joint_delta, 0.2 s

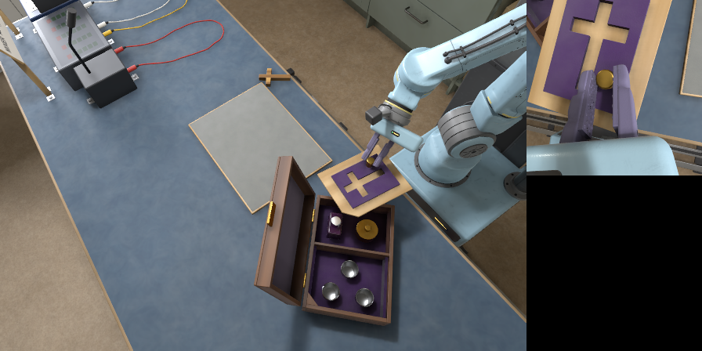R joints 29 -19 2 138 -105 -44 -78, 388 -47 168, 74 23 -63, 30 -96 -1, 17. Torso joints 348. Camera 760 185 890, -20 -41 -89, -83 56 -7

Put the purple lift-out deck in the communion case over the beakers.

R474507599522611649433483
